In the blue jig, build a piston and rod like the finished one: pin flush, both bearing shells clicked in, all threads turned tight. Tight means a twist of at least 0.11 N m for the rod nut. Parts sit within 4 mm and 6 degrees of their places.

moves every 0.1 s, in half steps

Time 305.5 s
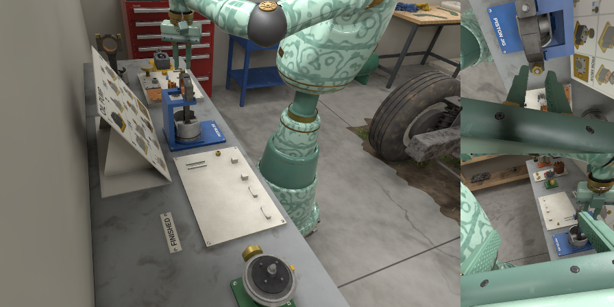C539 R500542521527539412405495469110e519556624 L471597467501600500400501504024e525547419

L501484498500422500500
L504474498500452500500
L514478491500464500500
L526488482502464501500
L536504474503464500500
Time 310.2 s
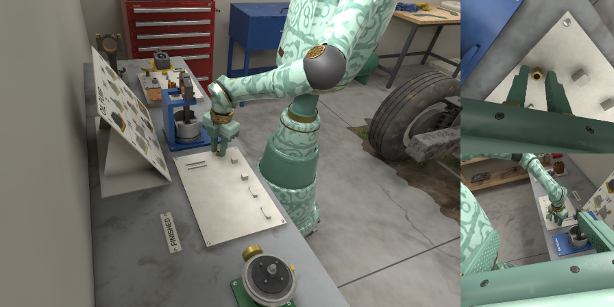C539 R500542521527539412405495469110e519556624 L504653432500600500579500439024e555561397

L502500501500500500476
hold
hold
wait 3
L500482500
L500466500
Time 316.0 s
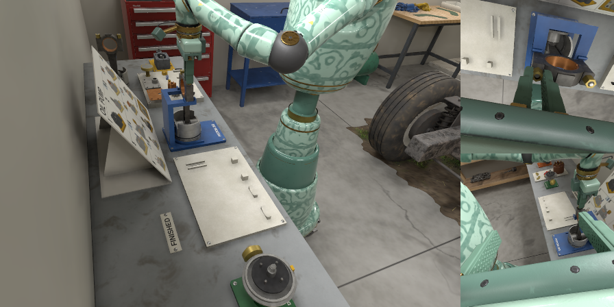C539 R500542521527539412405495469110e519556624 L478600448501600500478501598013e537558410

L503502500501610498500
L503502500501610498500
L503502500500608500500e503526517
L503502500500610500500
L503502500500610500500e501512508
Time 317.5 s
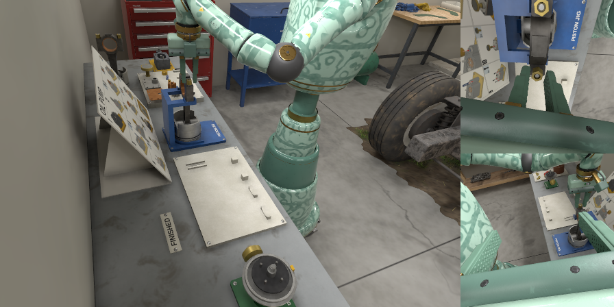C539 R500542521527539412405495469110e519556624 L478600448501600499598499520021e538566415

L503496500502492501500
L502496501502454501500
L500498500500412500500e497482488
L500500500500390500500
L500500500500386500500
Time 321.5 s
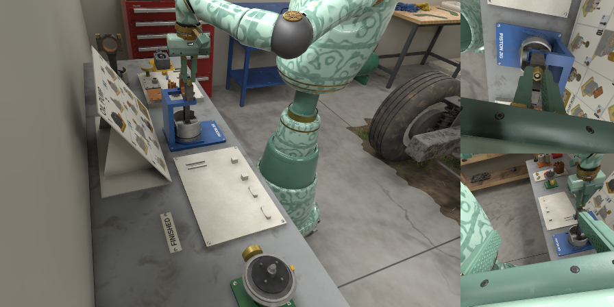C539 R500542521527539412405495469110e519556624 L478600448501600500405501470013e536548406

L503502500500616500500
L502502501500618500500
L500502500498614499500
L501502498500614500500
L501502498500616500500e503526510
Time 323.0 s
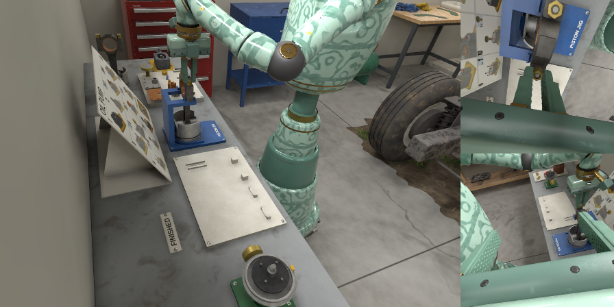C539 R500542521527539412405495469110e519556624 L478600448500600500595500531014e538565414

L502500501500540500508
L501498498
hold
hold
hold
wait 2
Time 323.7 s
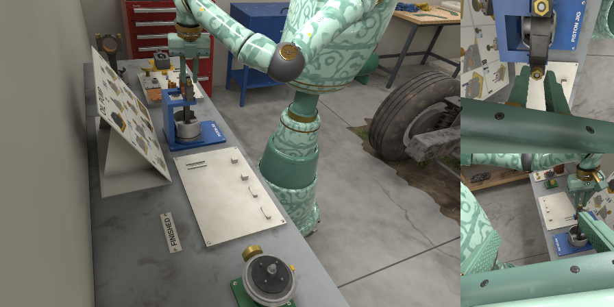C539 R500542521527539412405495469110e519556624 L478600448500600500598499520021e538566414

L500498500500458500500
L500498500500414500500
L500498500500392500500e498478486
L502498501500390500500
L502498501500390500500
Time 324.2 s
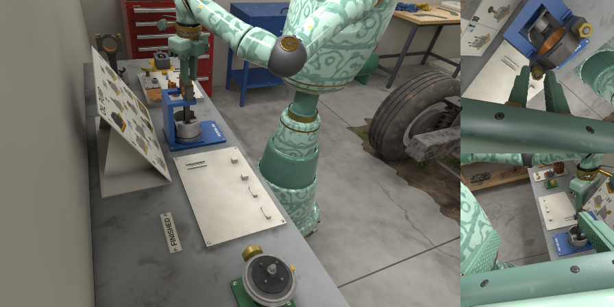C539 R500542521527539412405495469110e519556624 L478599448501600500554500584021e537561412

L502500501500392500500
L500500500500392500500
L501498498500392500500e499484492
L501498498500392500500
L502500501502392501500
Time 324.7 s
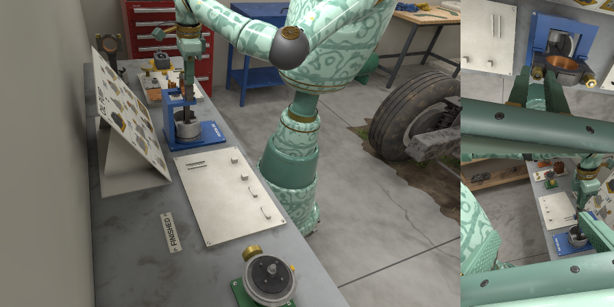C539 R500542521527539412405495469110e519556624 L478600448502600500459501591021e537556409

L500500500499392502500
L500498500500392500500
L502498501500392500500
L502500501500392500500
L500498500500392500500
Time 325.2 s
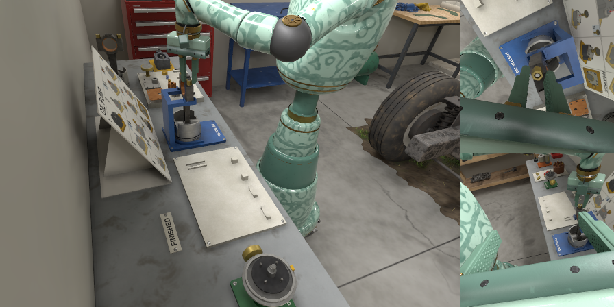C539 R500542521527539412405495469110e519556624 L478600449502600500401502515021e536550407

L501498498500394500500
L503500500500394500500
L502500501500392500500e500490497
L500500500500392500500
L500498500500390500500
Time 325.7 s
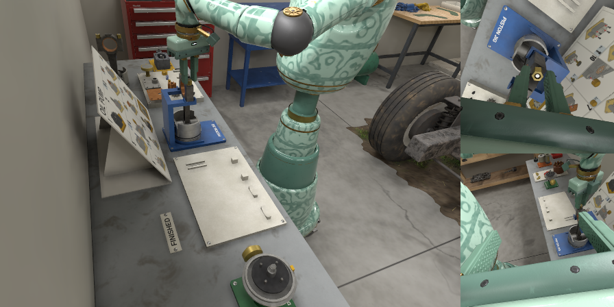C539 R500542521527539412405495469110e519556624 L478600448501600500433501426021e536546406

L500498500500390500500
L500498500500392500500
L500500500500392500500
L502498501500392500500
L502498501502392501500
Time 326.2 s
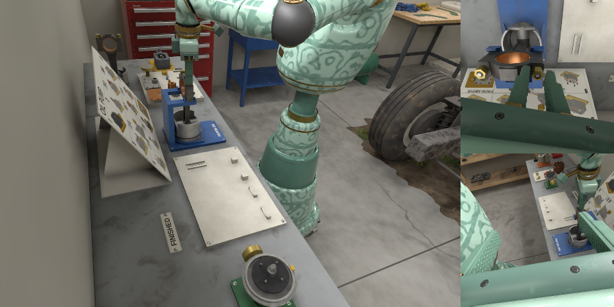C539 R500542521527539412405495469110e519556624 L478600449502600500526500403021e535541405

L502498501502396501500
L501500498500414500500
L500500500500436500479
L500500500500464500500
L502500501500494500500
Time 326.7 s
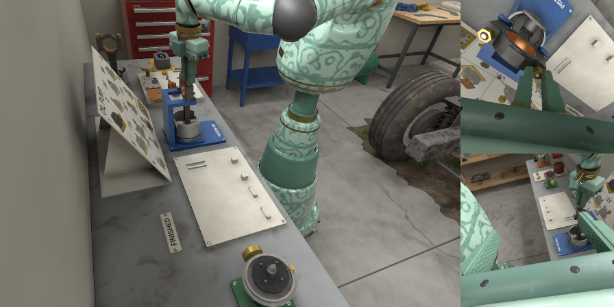C539 R500542521527539412405495469110e519556624 L478600448501600500575499434013e535538404

L502500501500542500500
L502500501500584500500
L502500501500606500500
L502500501500608500500
L502500501500610500500
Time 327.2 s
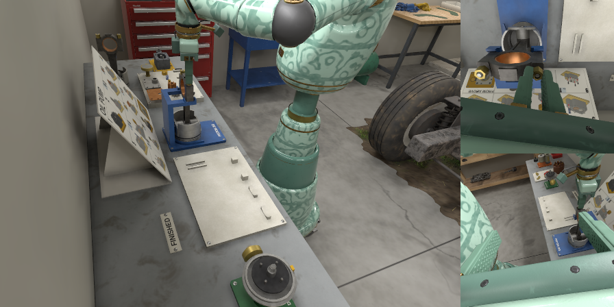C539 R500542521527539412405495469110e519556624 L478600448501600501515500401013e535541404

L502500501500608500500
L502500501500606500500e501524506
L502500501500608500500
L502500501500610500500
L503500500500608500500
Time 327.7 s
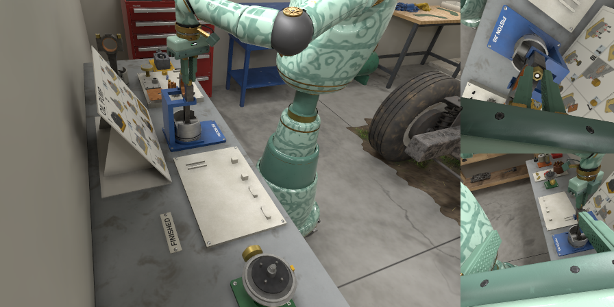C539 R500542521527539412405495469110e519556624 L478600448501600500419501441013e536546406

L503500500500608500500
L501500498500608500500
L501500498500608500500
L501502498500608500500
L500502500500608500500
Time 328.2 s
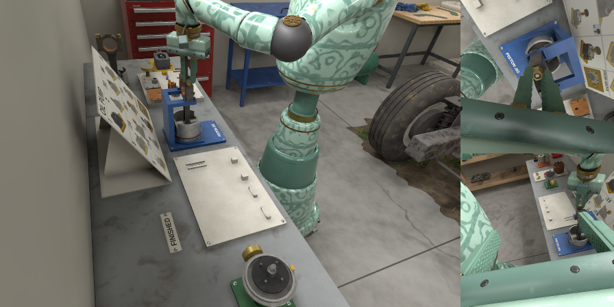C539 R500542521527539412405495469110e519556624 L478600449502600500403501526013e536550407

L500502500500608500500e503526510
L501502498500608500500
L501502498500608500500
L500502500500608500500
L500502500500608500500
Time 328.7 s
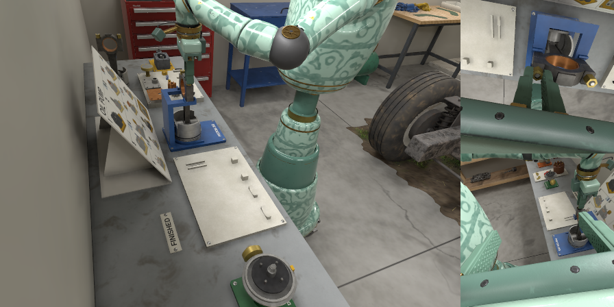C539 R500542521527539412405495469110e519556624 L478600448502600500479501598013e537556409

L500502500500608500500
L500502500500608500500e505526511
L500502500500610500500
L500502500500610500500
L500502500500608500500
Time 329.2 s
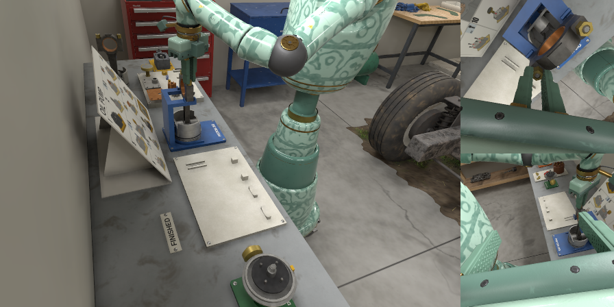C539 R500542521527539412405495469110e519556624 L478600448501600499563500577013e537561411

L500502500501604498500e504526515
L502502501501588498500
L502502501500564500510
L502500501500536500508
L500496500
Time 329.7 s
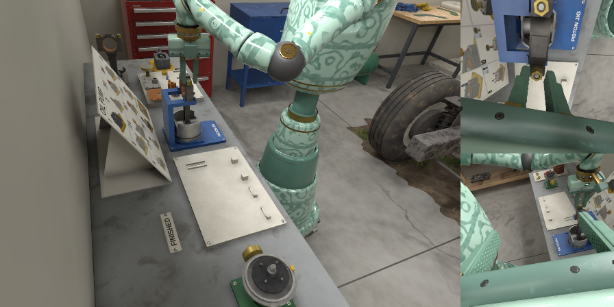C539 R500542521527539412405495469110e519556624 L478600448501600500598499519021e538565414

L500496500
hold
hold
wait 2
L500498500500456500500
L500498500500412500500
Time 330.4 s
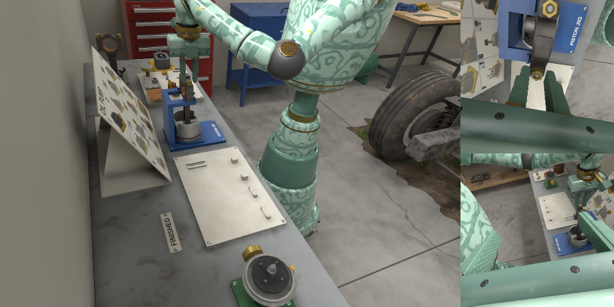C539 R500542521527539412405495469110e519556624 L478600449501600500595499531021e538564414

L501498498499392502500e499482487
L502500501499392502500
L502500501502392501500
L500498500502392501500
L500498500500392500500
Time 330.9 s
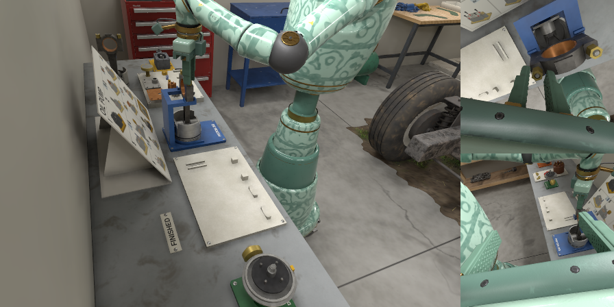C539 R500542521527539412405495469110e519556624 L478600448501600500517500599021e537559410

L502500501500392500500
L502500501500394500500
L503498500500394500500
L501498498500390500500e499486494
L500500500500392500500
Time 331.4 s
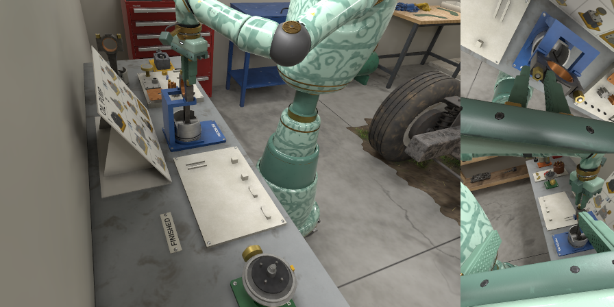C539 R500542521527539412405495469110e519556624 L478600448502600500427501568021e537553408

L499500502500392500500
L502498501500392500500
L503498500500394500500
L503500500500392500500
L500500500500392500500
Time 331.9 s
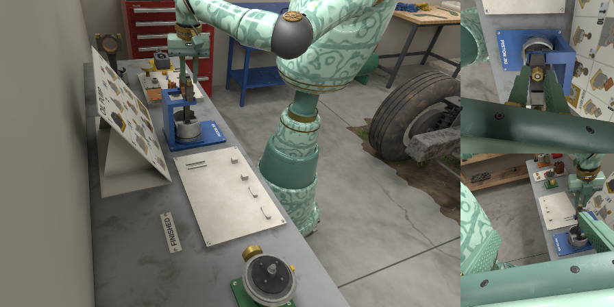C539 R500542521527539412405495469110e519556624 L478600448502600500403502476021e536548406

L500498500500392500500
L500498500500392500500
L500498500500392500500
L502500501500392500500
L502498501500390500500
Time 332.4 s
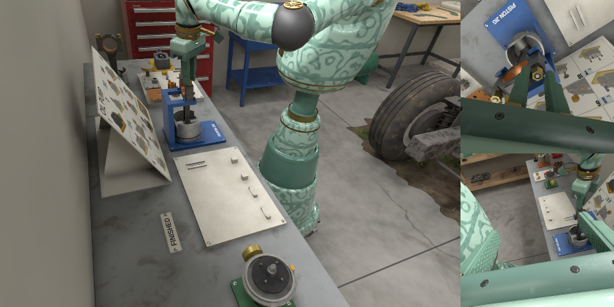C539 R500542521527539412405495469110e519556624 L478600449502600500467501406021e536543405

L500498500500392500500
L500500500500394500500
L500500500500392500500e498490499
L503498500500396500500
L502498501499412502500
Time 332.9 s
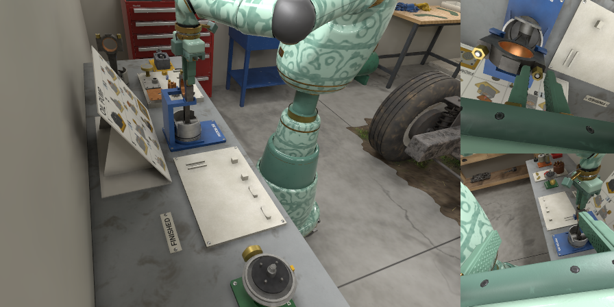C539 R500542521527539412405495469110e519556624 L478600448501600500558499419021e535539404

L502500501500434500479
L500500500502464501500
L500500500500496500500
L500500500500542500500
L500500500500584500500
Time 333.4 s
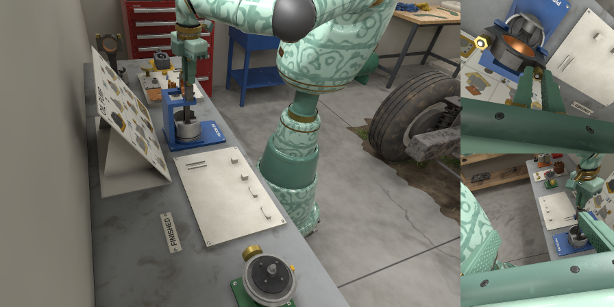C539 R500542521527539412405495469110e519556624 L478600448501600500567499425013e535539404

L500500500500606500500
L500500500500608500500
L500500500500608500500
L500500500500608500500
L500500500500608500500
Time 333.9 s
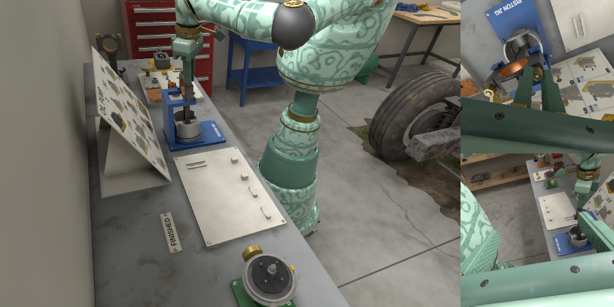C539 R500542521527539412405495469110e519556624 L478600448501600500475501403013e535543405

L502500501500608500500
L502500501500608500500
L502500501500608500500
L502500501500608500500e503524507
L502500501500606500500
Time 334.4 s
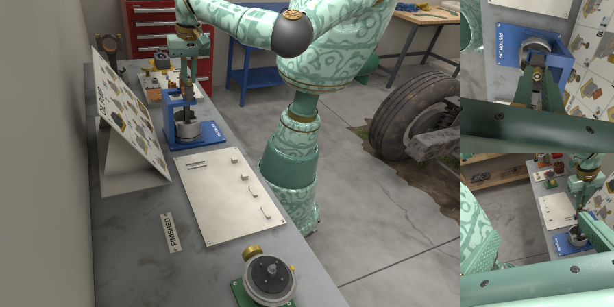C539 R500542521527539412405495469110e519556624 L478600448501600500403501477013e536547406

L502500501500608500500
L502500501500608500500
L502500501500610500500
L502500501500608500500
L502500501500608500500
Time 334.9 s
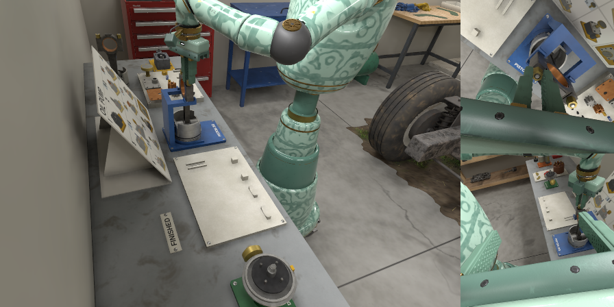C539 R500542521527539412405495469110e519556624 L478600448501600500428501569013e537552407

L503500500500608500500e501524508
L503500500498608499500
L502500501498608499500
L500500500500608500500
L500500500500608500500
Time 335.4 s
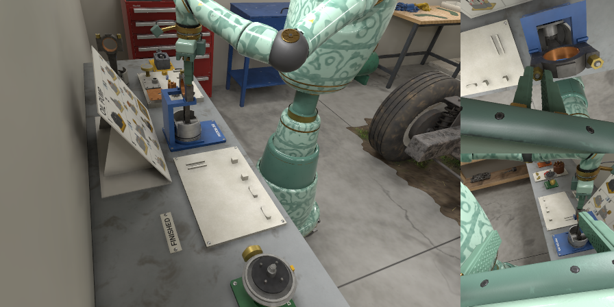C539 R500542521527539412405495469110e519556624 L478600448501600500509500600013e537557409

L501500498500608500500e503524512
L501500498500608500500
L503500500500608500500
L503500500501604498500
L501500498501588498500e499522514
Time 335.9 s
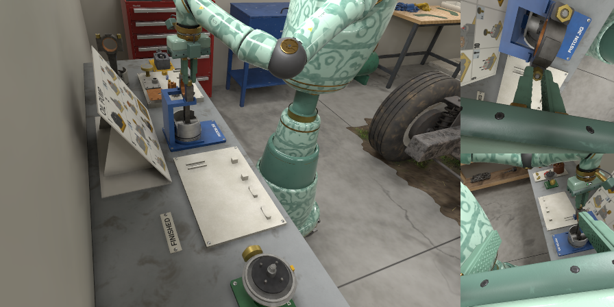C539 R500542521527539412405495469110e519556624 L478600449501600500591499541013e538563412

L501500498500566500510
L500498500500536500508
L502496501500512500500
hold
hold
hold
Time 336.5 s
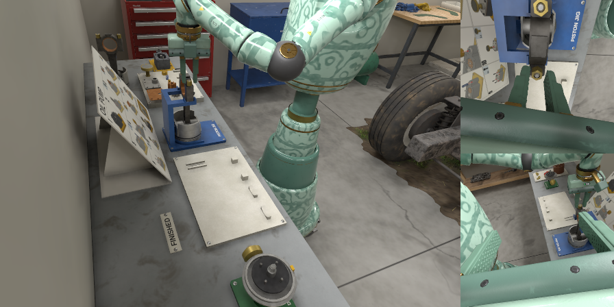C539 R500542521527539412405495469110e519556624 L478600449501600500598499519021e538565414

hold
hold
L500500500500456500500
L500498500500412500500
L501498498500392500500
L501498498500392500500
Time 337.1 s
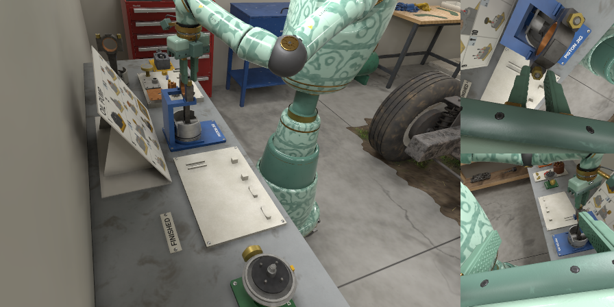C539 R500542521527539412405495469110e519556624 L478600448501600500569499572021e537561411

L500500500500392500500e499482492
L502500501500392500500
L502498501500392500500
L502498501500392500500
L500500500500390500500
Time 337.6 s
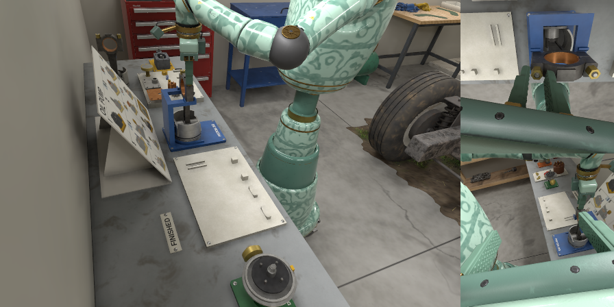C539 R500542521527539412405495469110e519556624 L478600449502600500477500597021e537555409

L500500500500392500500
L500498500499392502500
L502498501500392500500e499488494
L502500501500392500500
L501500498500392500500
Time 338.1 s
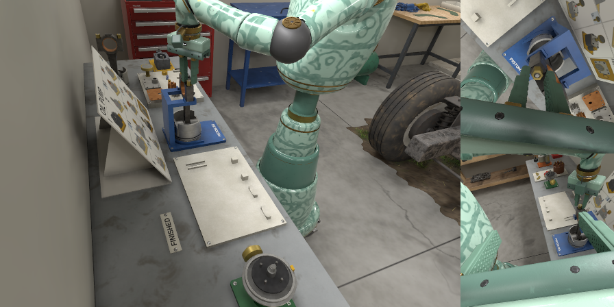C539 R500542521527539412405495469110e519556624 L478600449502600500410501543021e536551407

L500498500500392500500
L502498501500392500500
L502498501500390500500
L500498500500390500500
L500500500500392500500
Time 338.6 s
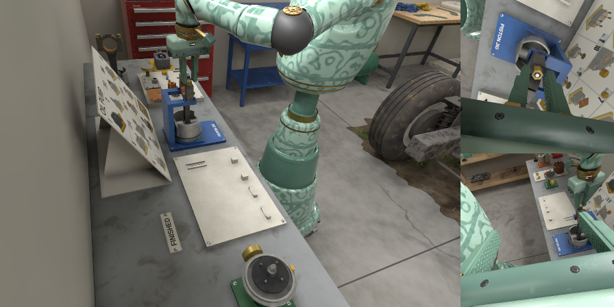C539 R500542521527539412405495469110e519556624 L478600449502600500421501439021e536546406

L501500498500396500500
L501498498500414500500
L502498501500434500479
L502500501500464500500
L502502501500496500500
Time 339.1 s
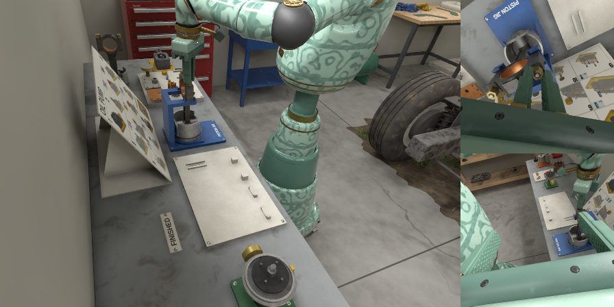C539 R500542521527539412405495469110e519556624 L478600448502600500468501405013e535542405

L502502501500544500500
L502502501500588500500
L502502501500612500500
L502502501500616500500e504526505
L500502500500616500500
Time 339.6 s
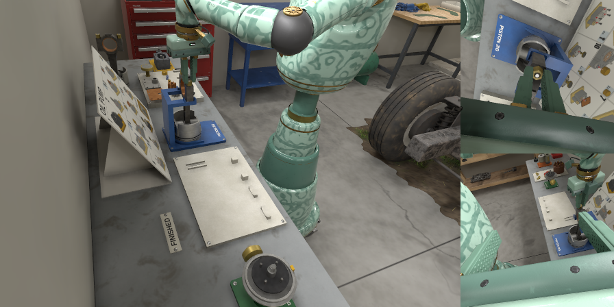C539 R500542521527539412405495469110e519556624 L478600448501600500409501460013e536546405

L500502500500616500500
L500502500500616500500
L500502500500616500500
L500502500500616500500
L500502500500614500500
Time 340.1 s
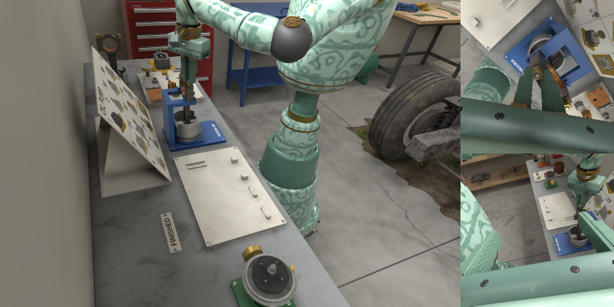C539 R500542521527539412405495469110e519556624 L478600448501600500419501558013e536551407

L500502500500616500500e503526510
L500502500500616500500
L500502500500616500500
L500502500500616500500
L500502500500614500500e501526513
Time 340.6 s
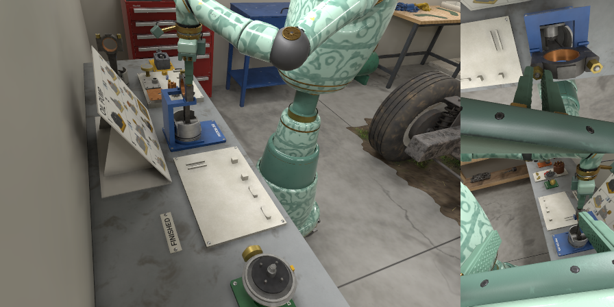C539 R500542521527539412405495469110e519556624 L478600448501600500509500600013e537556409

L500502500500616500500
L500502500500616500500
L500502500500612500500
L500502500500586500500
L500502500500558500500e502518511
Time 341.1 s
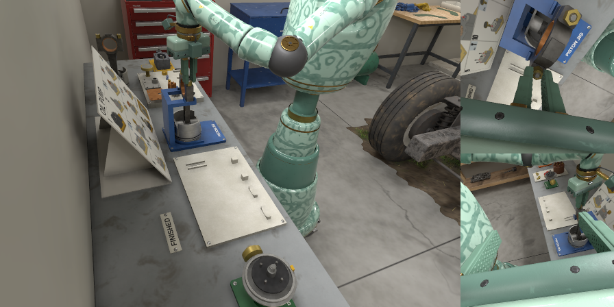C539 R500542521527539412405495469110e519556624 L478600448501600500583499556013e538561411

L502502501500532500500
hold
hold
L502502501500504500511
hold
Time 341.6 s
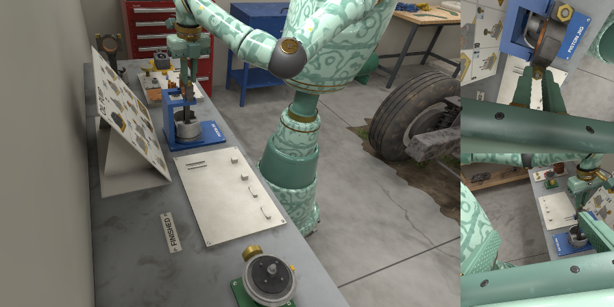C539 R500542521527539412405495469110e519556624 L478600448501600500588499548024e538563412

hold
L500498500
L500496500
L500482500
L503466500
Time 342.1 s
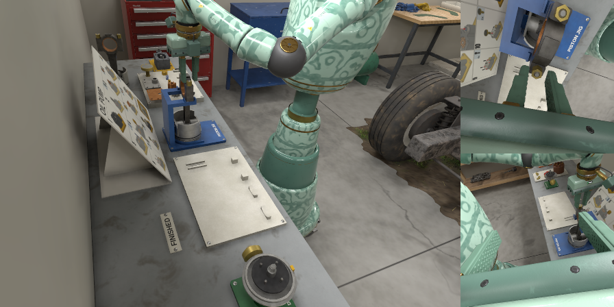C539 R500542521527539412405495469110e519556624 L478598448501600500588499547024e537562412

L506448495504496501500
L514442491509488501508
L524456480514482501500
L530478475520476500506
L533492472524472500500
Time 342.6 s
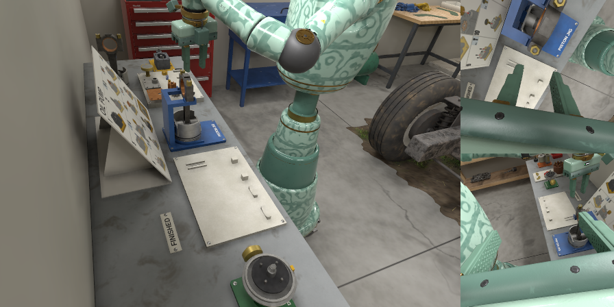C539 R500542521527539412405495469110e519556624 L483588444499599512580493560038e542555404

L535498471524472500506
L535500471523474502500
L533500472523474502507
L533500472523472502500
L533500472523472502506
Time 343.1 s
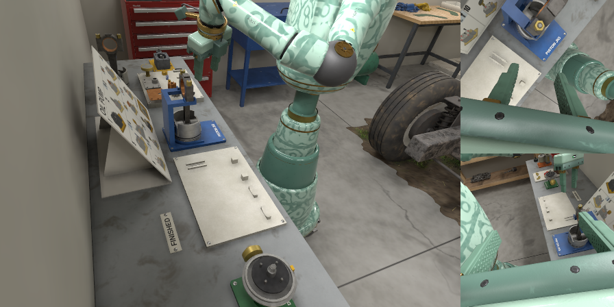C539 R500542521527539412405495469110e519556624 L491588437493595530565481574051e559557394

L533498472522474501500e569500473
L530498472522476501500
L524498478519480501500
L519498484514484501500
L510500493
